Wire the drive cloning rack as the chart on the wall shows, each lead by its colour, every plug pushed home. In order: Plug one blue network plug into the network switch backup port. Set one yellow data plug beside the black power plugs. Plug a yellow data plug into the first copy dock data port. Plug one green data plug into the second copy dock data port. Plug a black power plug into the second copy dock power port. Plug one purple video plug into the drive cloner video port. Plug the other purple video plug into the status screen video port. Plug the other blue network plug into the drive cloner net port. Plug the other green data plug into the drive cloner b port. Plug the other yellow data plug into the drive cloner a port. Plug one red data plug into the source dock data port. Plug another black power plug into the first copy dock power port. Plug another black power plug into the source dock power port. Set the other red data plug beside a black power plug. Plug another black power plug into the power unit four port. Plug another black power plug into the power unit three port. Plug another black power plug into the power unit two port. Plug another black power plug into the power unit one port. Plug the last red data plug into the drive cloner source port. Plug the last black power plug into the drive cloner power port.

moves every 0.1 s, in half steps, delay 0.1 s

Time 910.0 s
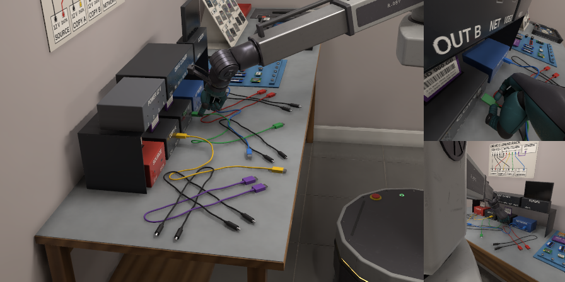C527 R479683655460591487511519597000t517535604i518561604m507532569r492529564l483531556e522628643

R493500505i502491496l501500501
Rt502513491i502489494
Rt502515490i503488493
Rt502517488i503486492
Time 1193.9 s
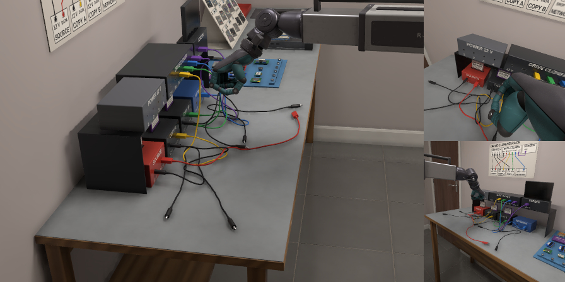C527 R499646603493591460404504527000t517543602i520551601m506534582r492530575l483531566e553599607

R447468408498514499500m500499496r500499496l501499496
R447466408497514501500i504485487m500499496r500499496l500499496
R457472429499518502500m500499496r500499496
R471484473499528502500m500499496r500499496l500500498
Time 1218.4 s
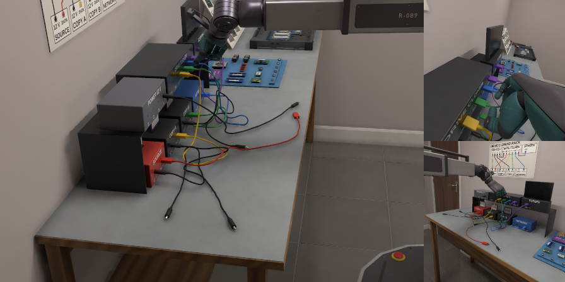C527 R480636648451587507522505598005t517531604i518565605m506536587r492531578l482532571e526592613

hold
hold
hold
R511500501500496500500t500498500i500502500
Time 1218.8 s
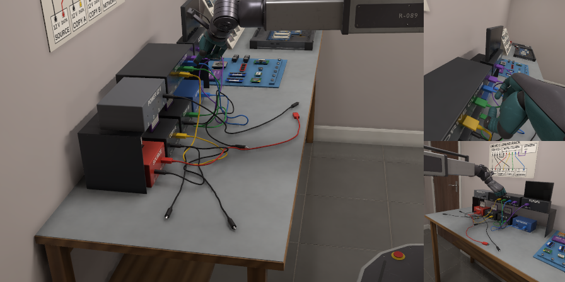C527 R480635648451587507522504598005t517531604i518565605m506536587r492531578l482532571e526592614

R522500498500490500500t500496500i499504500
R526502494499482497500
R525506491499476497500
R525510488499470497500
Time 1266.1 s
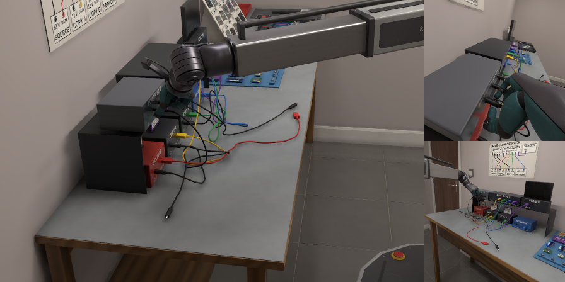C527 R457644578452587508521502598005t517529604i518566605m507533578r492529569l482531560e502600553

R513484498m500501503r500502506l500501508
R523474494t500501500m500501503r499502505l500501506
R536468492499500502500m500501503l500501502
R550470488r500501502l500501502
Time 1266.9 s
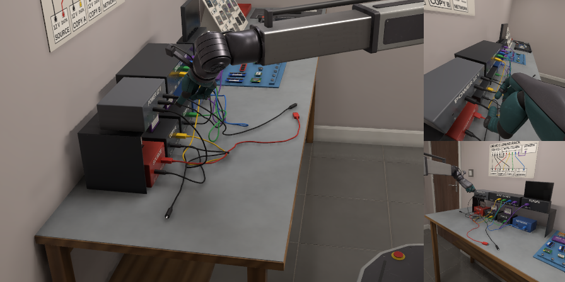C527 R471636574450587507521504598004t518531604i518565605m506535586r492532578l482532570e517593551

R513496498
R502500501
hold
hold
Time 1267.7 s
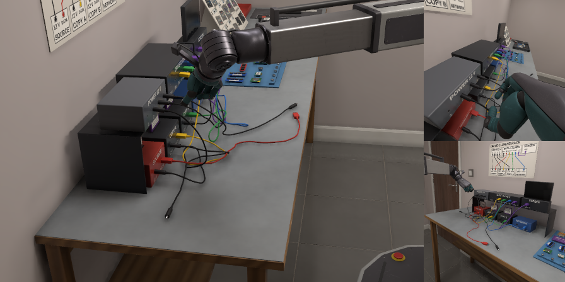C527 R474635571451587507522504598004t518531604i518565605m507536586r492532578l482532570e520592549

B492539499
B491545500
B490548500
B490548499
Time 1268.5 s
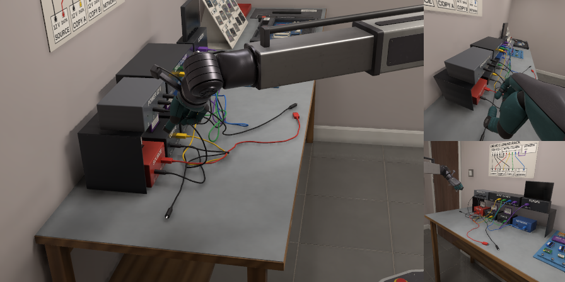C527 R466636536451587508522504597004t518531604i518565605m507536586r492532578l482532570e512592515

B497513500
hold
hold
hold
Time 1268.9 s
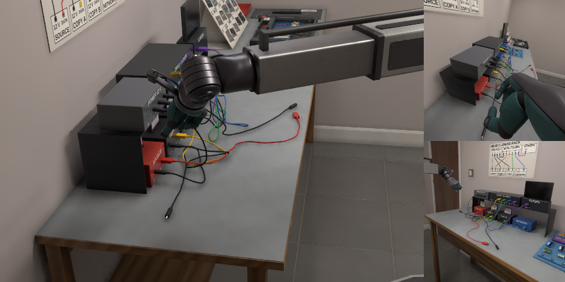C527 R466635532451587507522504597004t518531604i518565605m507536586r492532578l482532570e511592509

hold
R499504502500496500500
R500510504500490500500
R500516504498482499500
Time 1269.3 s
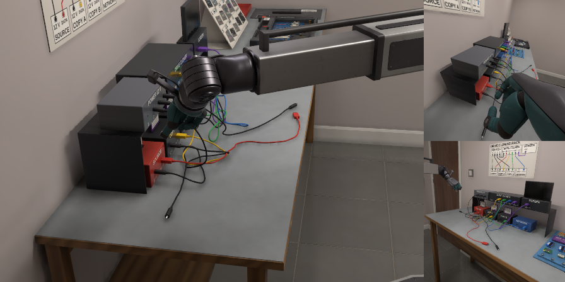C527 R465636531451587506520504598004t518531604i518565605m507536586r492532578l482532570e511592509

R500522504499476497500
R501528507501472498500
R499532506500466500500
R499536506498462499500
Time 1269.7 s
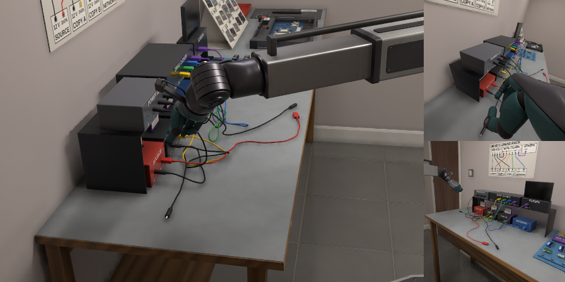C527 R465641532452587498502504600004t518531604i518565605m507536586r492532578l482532570e515596512

R501536507499462497500
R501536507501462498500
R499538506501462498500
R498538508499460497500
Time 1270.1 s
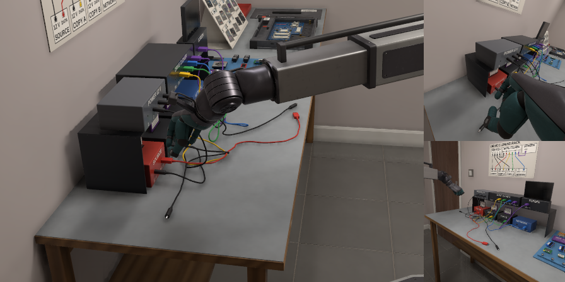C527 R466649532456588485474503597004t518531604i518565605m507536586r492532578l482532570e521603520

R499538506499460497500
R501538507501460498500
R501538507501462498500
R499538506501462498500
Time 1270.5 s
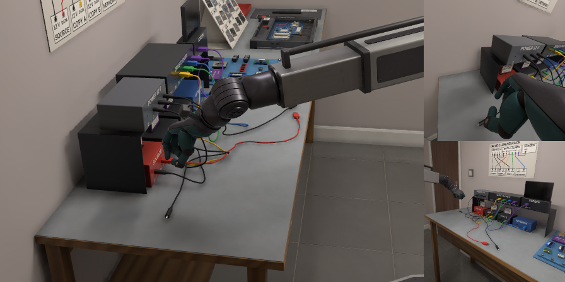C527 R466658532463589474448503585004t518531604i518565605m507536586r492532578l482532570e525609528

R497536505501460498500
R499538506501460498500
R499538506501462498500
R499538506501462498500
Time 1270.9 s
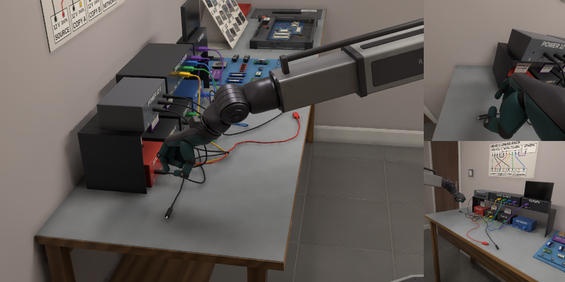C527 R466665533472590467428503570004t518531604i518565605m507536587r492532578l482532570e526616537

R499538506501460498500
R499536506501460498500
R499536506501462498500
R497538505501468498500
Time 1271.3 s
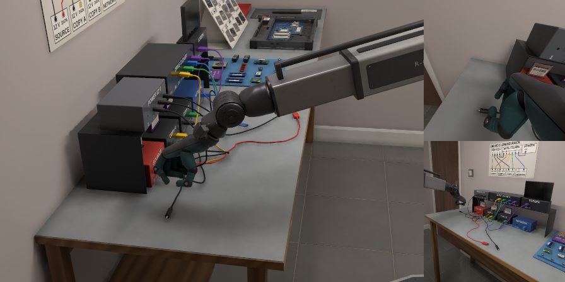C527 R466673533483591462412503547004t518531604i518565605m507536587r492532578l482532570e525622545

R497538505500474500500
R498540504500482500500
R501538503
R499522502498498499500
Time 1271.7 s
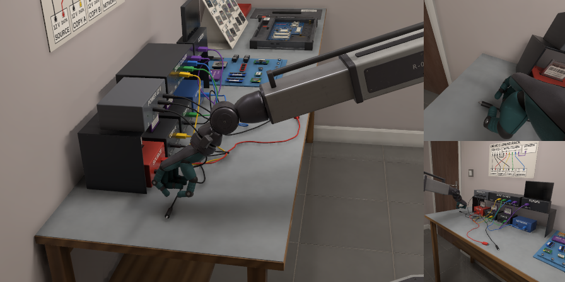C527 R466681534491591460404503529004t518531604i518565605m507536587r492532578l482532570e522629551

R501508503
hold
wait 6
R500500500
hold
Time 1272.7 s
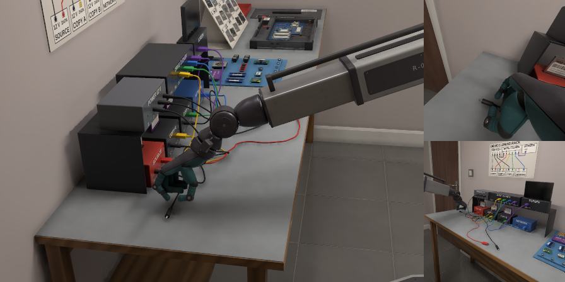C527 R466684534492591460404504528004t518531604i518565605m507536587r492532578l482532570e521631551

hold
hold
R494504499500494500500t500496500i500503500
R486512497500490500500
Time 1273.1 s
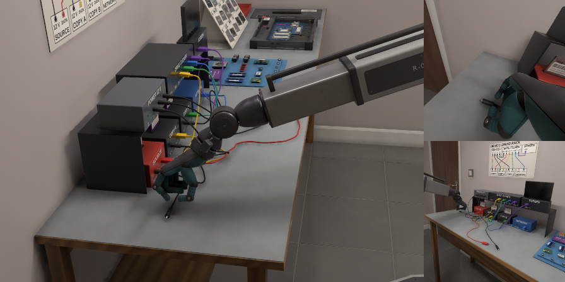C527 R466684533492591460404504527005t518531604i518565605m507536587r492532578l482532570e521632551

R483524498500488500500
R486530497500490500500
R490530497500494500500
R496526500
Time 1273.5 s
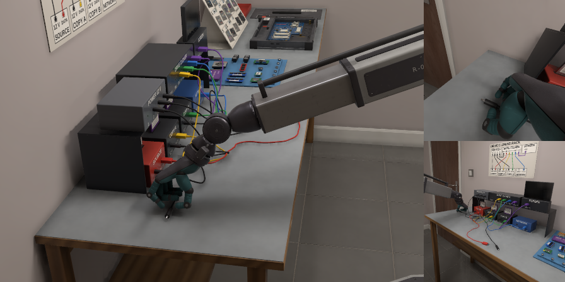C527 R463690532495591460402504520010t518527604i518568605m507536587r492532578l482532570e517636552

R499516502
hold
Ri499501501
hold
Rt500502500i499500501
Rt500505500i500496501
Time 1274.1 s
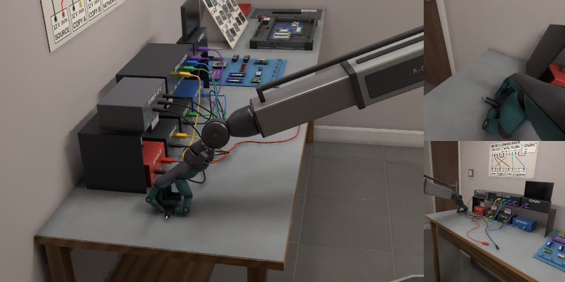C527 R463692532495591460402504520010t518527604i518568604m507536587r492532578l482532570e516638552

hold
hold
Rt500502500i500496500
Ri501495499
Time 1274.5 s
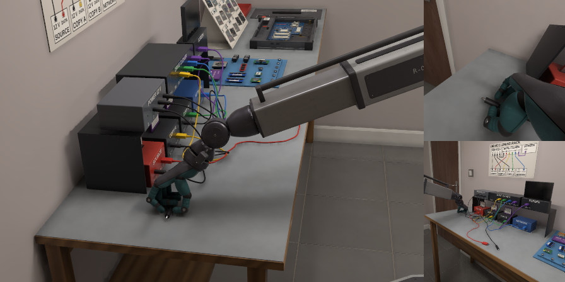C527 R462692532495591460402504520004t518532604i518565605m507536587r492532578l482532570e516638552

Rt500502500
Rt500502500i501496499
R502502501t500503500i500496500
Rt500503500i500496500
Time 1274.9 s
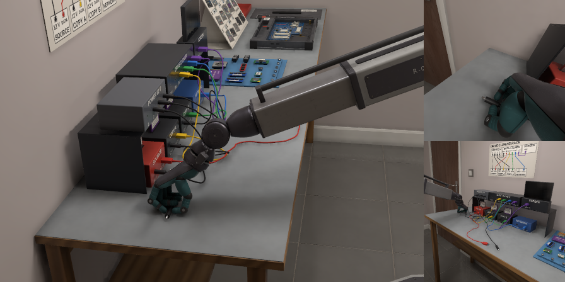C527 R463692532496591460402504520000t518534604i519560604m507536587r492532578l482532570e516639552

Rt500503500i500496500
Rt500502499i500497499
Rt501509494i502491494m500499497r500499496l501500497
R499504502t502516490i504485489m500498496l502499496
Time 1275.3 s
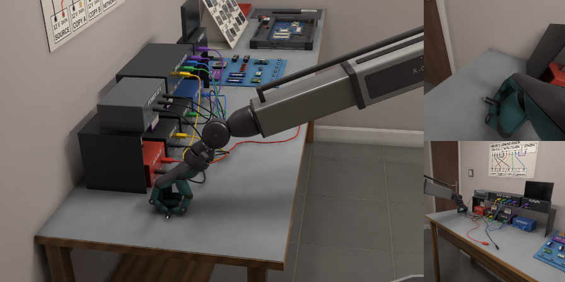C527 R463692532496591460402504520000t518535604i519558604m507536587r492532578l482532570e517639552

R499504502t502518489i504484488m500498496r500499496
R499504502i503485490m500498496r500499496l502499496
R499506502t502519488i504484490m500498496r500499496l501499496
Rm500499496r500499496
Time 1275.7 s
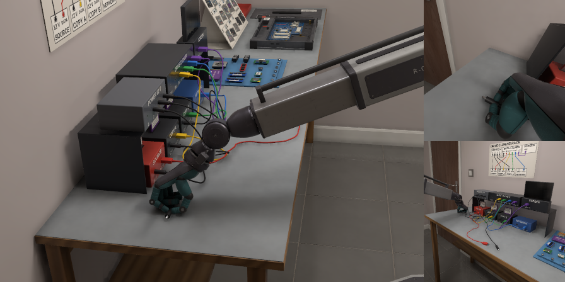C527 R463693532496591460402504520000t518537603i519556602m507534582r492530574l483531566e516639552

Rm500499496r500499496l501499496
Rm500499496r500499496l501500496
Rm500499496r500499496
R499504502m500499496r500499496
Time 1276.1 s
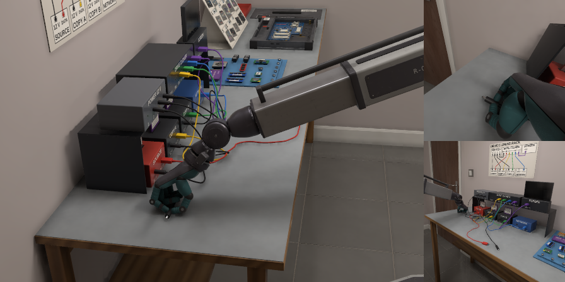C527 R463693532496591460402504520000t518537604i519556602m507532577r492529569l484530560e516639552

R499494502m500499496r500499496l500501498
R499478502
R499454502500504500500t501517487i503486490m500500497r500500497l500501498
R501434503500508500500t501513490i502490493m500500497r500500497
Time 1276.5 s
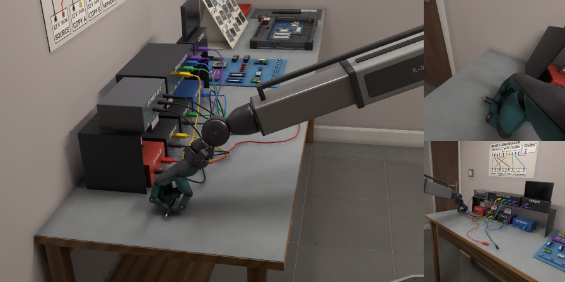C527 R463691532496591460402504520000t518537604i519556603m507531573r492528566l483531558e517637552

R502420505498518499500t500509493i501494496l500500499
R501416510498526499500m500501498r499501497
R501428519499534502500t501510493i501492495
R501444528501538503500t501511492i502489493l501500501
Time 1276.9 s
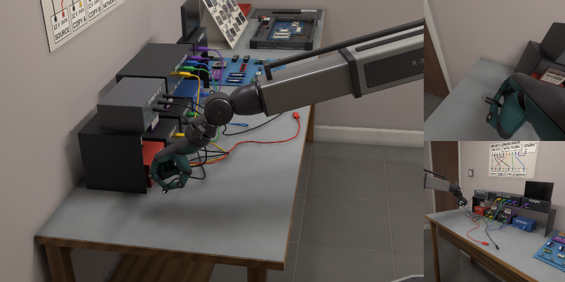C527 R463673534490591460406504534000t517537604i519558603m507532570r492528564l483531556e519624550

R502454530499540502500t502513491i503487492r500500499
R502458530500540500500t502515489i502486490
R502460530500540500500t503517487i501485490
R502460530500540500500t503519486i503484489
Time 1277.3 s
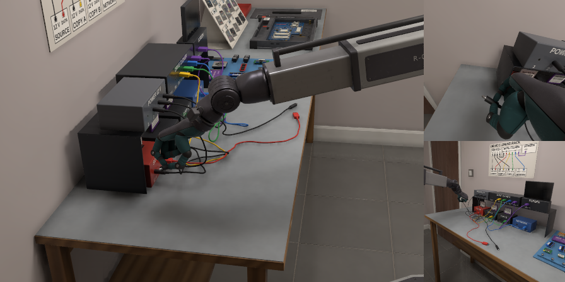C527 R463663540478591464419504559000t517537604i520556603m507532570r492529564l483531556e523615547

R502460530501540503500
R502460530501540503500
R502460530500540500500
R502460530500540500500
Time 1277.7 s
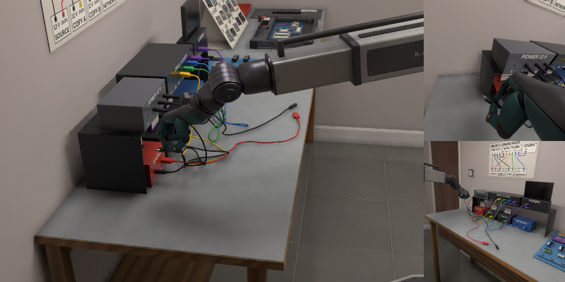C527 R463655546467590472440503580000t518538604i519556603m507532570r492529564l483531556e524608544

R502460530502540501500
R502460530502540501500
R502460530500540500500
R502460530500542500500
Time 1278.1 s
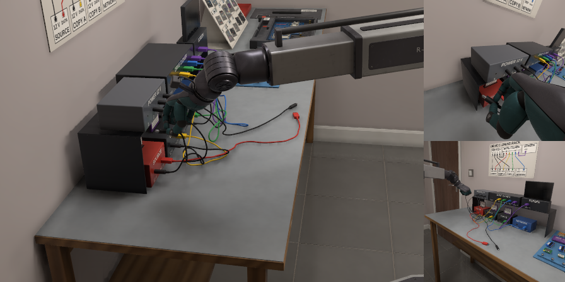C527 R463646552460590482465503594000t518538604i519556603m507532570r492529564l483531556e521601540

R500460530500542500500
R500460530502540501500
R500462530502540501500
R500462530500540500500
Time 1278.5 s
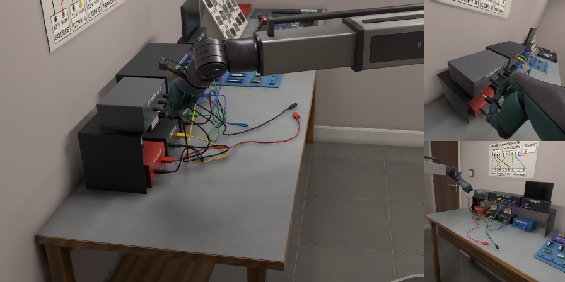C527 R463639558456590493490503599000t518538604i519556603m507532570r492529564l483531556e516594538

R497478530500538500500
R493498530500534500500
R487530520501522498500
R484554512501510498500t502519484
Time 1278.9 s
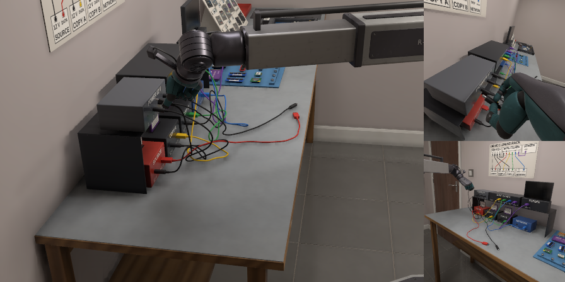C527 R463635565455589506519503598000t518538604i519556603m507532570r492529564l483531556e509590538

R487554507
R491540504
R495522504t502517486i503486491l500500501
Rt501513489i502490494l501500500
